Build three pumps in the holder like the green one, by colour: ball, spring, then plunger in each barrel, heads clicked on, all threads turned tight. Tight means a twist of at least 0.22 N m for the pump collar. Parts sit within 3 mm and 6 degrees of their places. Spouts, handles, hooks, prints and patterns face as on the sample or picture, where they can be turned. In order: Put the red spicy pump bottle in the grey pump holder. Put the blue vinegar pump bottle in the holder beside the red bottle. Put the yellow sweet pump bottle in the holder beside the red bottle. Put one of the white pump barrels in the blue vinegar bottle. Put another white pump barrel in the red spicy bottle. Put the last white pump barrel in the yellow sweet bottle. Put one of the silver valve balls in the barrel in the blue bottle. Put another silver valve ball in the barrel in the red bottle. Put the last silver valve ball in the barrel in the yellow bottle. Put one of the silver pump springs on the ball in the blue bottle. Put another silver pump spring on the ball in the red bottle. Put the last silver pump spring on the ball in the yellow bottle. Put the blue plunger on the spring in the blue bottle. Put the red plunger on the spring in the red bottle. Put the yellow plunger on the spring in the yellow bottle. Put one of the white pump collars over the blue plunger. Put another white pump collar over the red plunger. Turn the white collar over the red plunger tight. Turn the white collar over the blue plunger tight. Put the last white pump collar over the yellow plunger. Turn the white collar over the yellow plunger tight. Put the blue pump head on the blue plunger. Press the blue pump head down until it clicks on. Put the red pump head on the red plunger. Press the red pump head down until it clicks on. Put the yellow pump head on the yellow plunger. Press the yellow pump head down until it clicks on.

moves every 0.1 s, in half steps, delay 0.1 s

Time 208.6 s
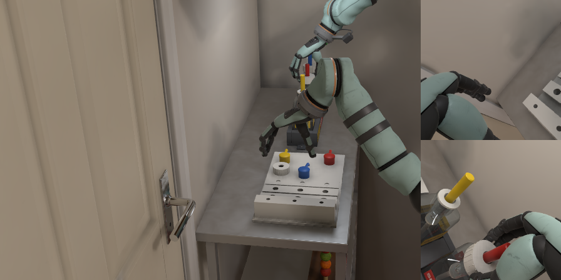C526 R556669687500600500400500499035t512516604i521564605m505564605e642587697 L531660556500600499596500470081t513510603i518411604m503411605e594663510

R504500498500576500500e483494487
R502498500502588500500
R502500500502596500500
R500500496502598500500
R500498496502600498500
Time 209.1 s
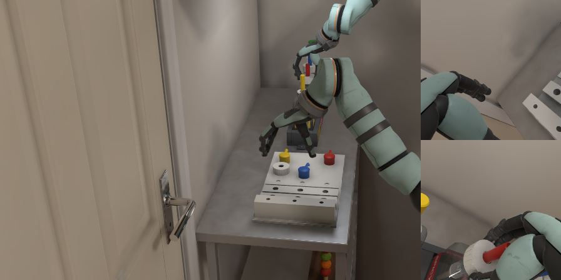C526 R556669687499600499439500580035t512516604i521564605m505564604e634585690 L531660556500600499596500470081t513510603i518411604m503411605e595662510

R500498496500600498500e436508434
R502500496500598498500
R502498498502598498500
R502498496500598498500
R504500496500594498500
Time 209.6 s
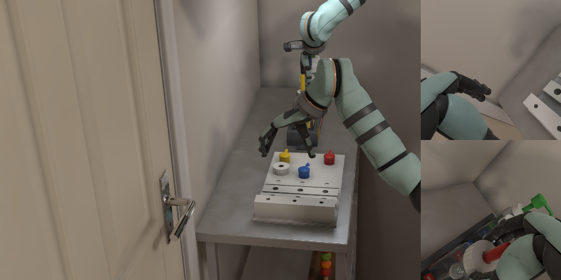C526 R556669687499600500529500596035t512516604i521564605m505564604e618591672 L530660555500600499596500470081t513510603i518411604m503411605e595662510

R504498496500560498500
R504498496500520500500t503514497i498492499
hold
R504498498500500500500
hold
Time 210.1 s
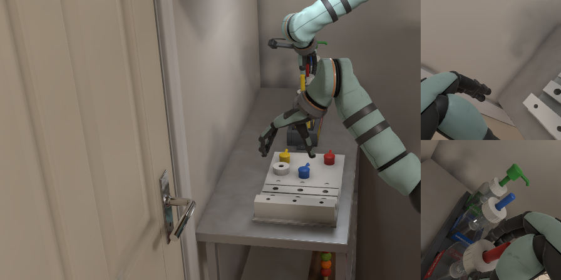C526 R556669686500600500545500589035t513516604i520564605m505564604e615596666 L531660556500600499596500470081t513510603i518411604m503411605e595662510

hold
R502498502t501511498i499493499m500495499
R504496502500498500500t500504500i500497500m500498500
R504496502500494500500t500499500i500501500m500501500
R504496502500488500500t500499500i500501500m500501500
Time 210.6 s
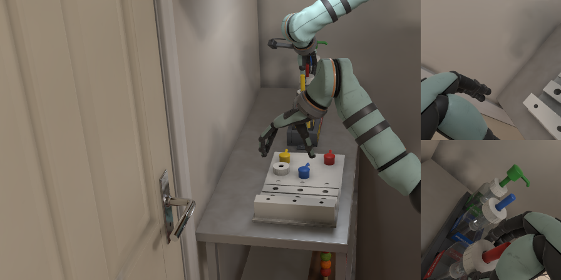C526 R556669687500600500543500590037t513515605i520565605m505564605e615596666 L530660555500600499596500470081t513510603i518411604m503411605e595662510

R504496500500474500500t500499500i500502500m500502500
R504496500500454500500t500498500i500502500m500502500
R504496502500432500500t500496500i500504500m500504500e530462544
R504496502500416500500i500503500
R502496500498408500500t500497500m500502500
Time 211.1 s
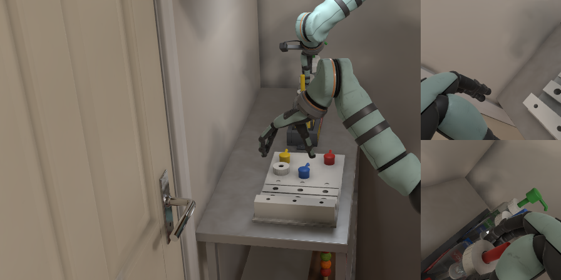C526 R556669687500600501493499600045t513511605i520569605m505568605e622587676 L530660555500600499596500470081t513510603i518411604m503411605e594663510

R502496500498408500500
R502498502500408500500t499499500e555492559
R502498502500408502500
R502496500498408500500
R502498500498408500500m500501500
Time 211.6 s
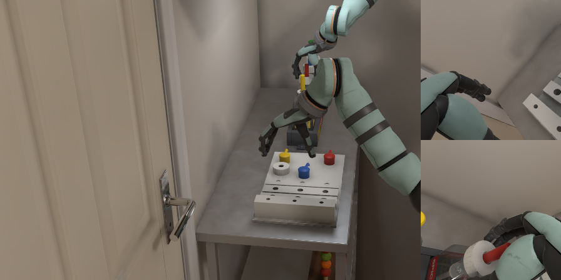C526 R556669687501600500413501549047t513509605i520570605m505569605e637586692 L530660556500600499596500470081t513510603i518411604m503411605e595663510

R502498502498416502500e531508526
R502498502498426500500
R500496502500428500500e521536521
R498496500500428502500e530580532
R502498502500426502500
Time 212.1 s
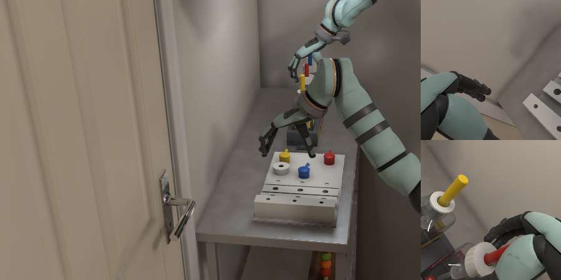C526 R556669686501600501401501486048t513509605i520570605m505570605e645594700 L530660555500600499596500470081t513510603i518411604m503411605e594663510

R504498504500418500500
R504498500498412500500
R504498498498432502500
R502498496500458502500t500502500i500498500m500498501
R502498496500480500500t500505500i500495500m500493501
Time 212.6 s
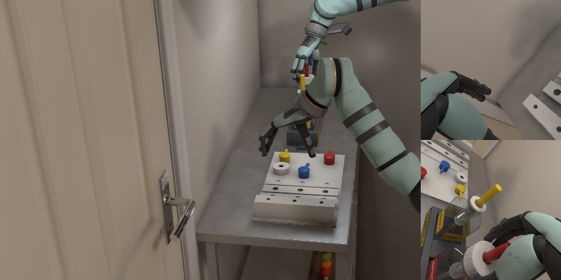C526 R556669687500600500431500428046t513510605i520569605m505569605e642610697 L530660556500600499596500470081t513510603i518411604m503411605e594663510

R502496496500494500500m500490500
R502496498t500505500i500495500m500495500
R502496500502502500500t500499500i500495500m500500499
R502498500500516500500t500500499i500498500m500499500
R502500498500532500500t500506499i499499500m500495499
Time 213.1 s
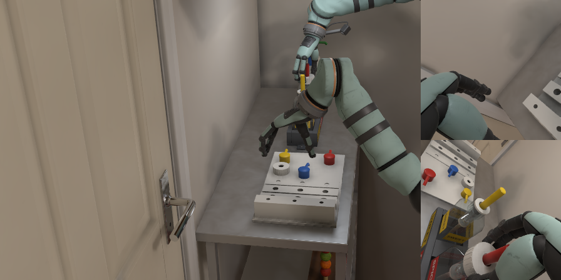C526 R556669687500600500426500433039t513512604i520563605m505564605e642610698 L530660556500600499596500470081t513510603i518411604m503411605e594663510

R502500498502560500500t501511499i499497500m500493499
R502498500502586500500t501511499i499496499e519432515
R504498498500588500500t502512499m500493498
R504498498498578500500t502513498i499495499m500492498e479414481
R504498498498574500500t502514498i499494499e475440477
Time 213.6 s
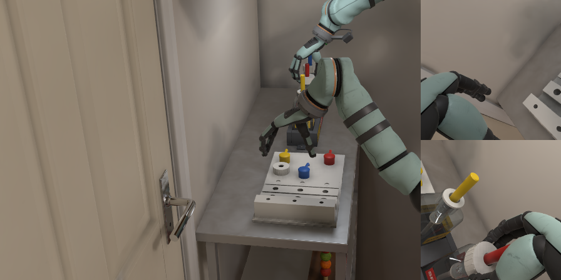C526 R556669687501600500400501493036t513514604i520563605m505563605e644592699 L531660556500600499596500470081t513510603i518411604m503411605e595663510

R504498500500580500500e483484485
R502498502502586500500m500491498
R502498502502594500500
R502498500500600500500
R502498498502602500500
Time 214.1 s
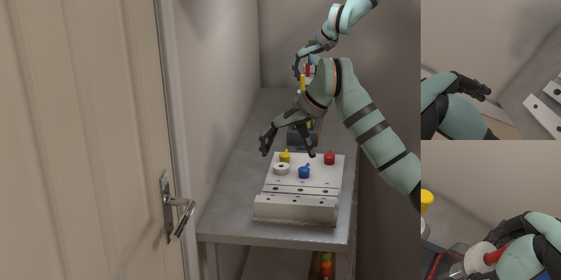C526 R556669687500600499428501569036t513514605i520562605m505563605e636589692 L531660556500600499596500470081t513510603i518411604m503411605e595663511

R502498498502602498500
R504498498502602498500
R504498498502602498500e434514418
R504498498500604498500
R504498496500600500500
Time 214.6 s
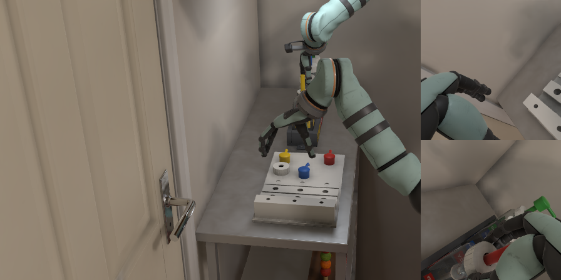C526 R556669687500600500517500599036t513514605i520562605m505563606e619593674 L530660555500600499596500470081t513510603i518411604m503411605e594663511

R504498496500566500500
R506498496500524498500
hold
R506498500500500500500
R504498500
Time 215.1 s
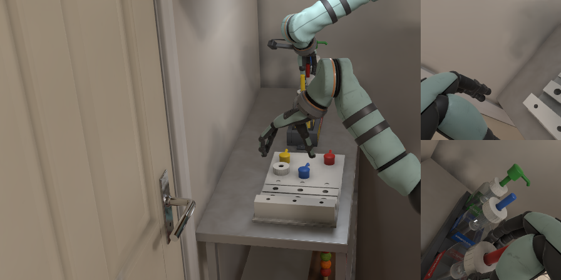C526 R556669687500600500545500589036t513514605i520562605m505563606e615597667 L531660555500600499596500470081t513510603i518411604m503411605e594663511

hold
hold
R504500502
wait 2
R504498500t500512498i500495499m499493498
R504498500500498500500t500505499i500498499m500497499
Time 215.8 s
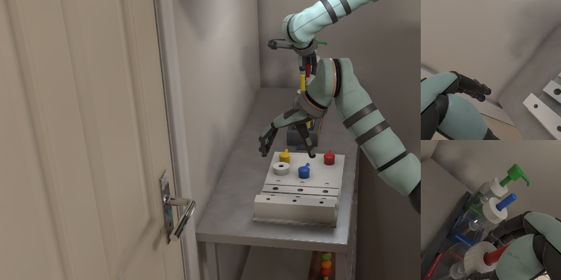C526 R556669687500600500545500589036t513514605i520562605m505563606e615598667 L530660555500600499596500470081t513510603i518411604m503411605e594663511

R504498500500496500500t500499500i500501500m501500500
R504498500500490500500t500499500m500501500
R504496500500472500500t500499500i500502500m500502500
R502496500500454500500t500498500i500502500m500503500
R502496500500432500500t500496500i500505500m500505500
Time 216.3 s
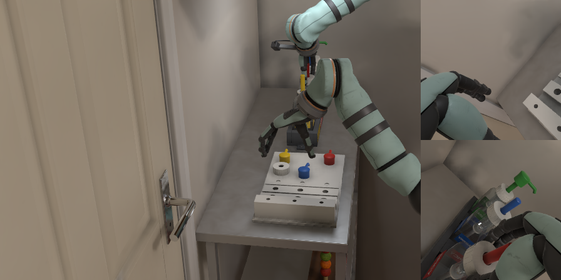C526 R556669687500600500525500597041t513512604i520565605m505565606e618594672 L530660555500600499596500470081t513510603i518411604m503411605e594663511

R504496500500416500500t500496500m500505500e541468556
R504496502498408500500t500498500
R502496502498408500500
R502498500500408502500i500501500e555498559
R502498500498408502500
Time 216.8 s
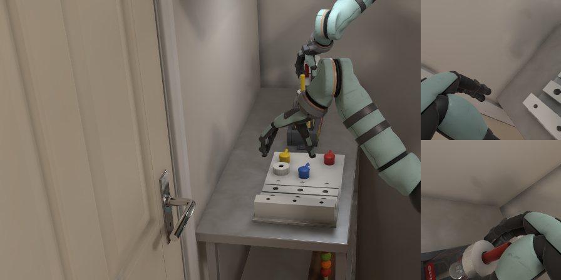C526 R556669687500600501443500582048t513509604i520569605m505570606e632588688 L530660556500600499596500470081t513510603i518411604m503411605e595663510

R502498500498408500500
R502496502500408500500e544506537
R502498502498416500500
R502498500498424500500
R500496502498426502500e525538521
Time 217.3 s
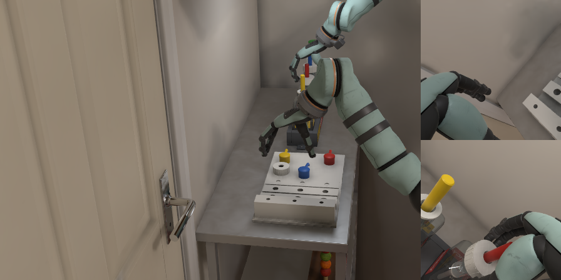C526 R556670687501600501401501512049t513509604i520569605m505570606e643590698 L531660556500600499596500470081t513510603i518411604m503411605e594663511

R498496502498424502500e525576523
R502498502500422500500
R504498502500416500500
R502498500498414502500
R502498498498436502500
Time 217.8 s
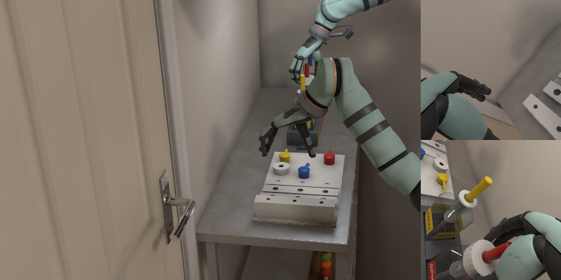C526 R556669688500600500420500440049t513509604i520569605m505570606e644609699 L531660556500600499596500470081t513510603i518411604m503411605e595663510

R502498496500464502500t500504500i500496500m500496499
R502496496500484500500t500509500i500495500m500494499
R502496496500494500500t500505500i500495500m500495500
R504498498502500500500t500504500i500495500m500496500
R504498500502506500500t499499500i500495500m500501500
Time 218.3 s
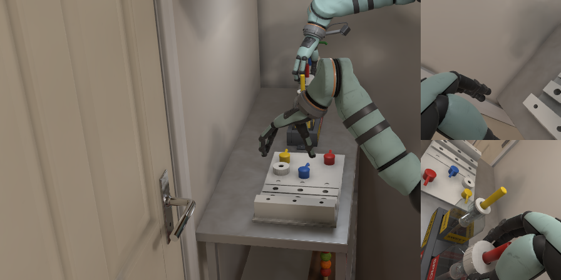C526 R556669687500600500432500427038t513514605i520564605m505565605e641612697 L530660556500600499596500470081t513510603i518411604m503411605e595663510

R502498500500518500500t500504500i500499500m500499500
R502500500500536500500t501510498i499498499m500496499
R502500500502566498500t502514497i499496499m500494498
R502498500502590500500t502510498m500495499e519434517
R504498498500588502500t501510498i499494499m500494499
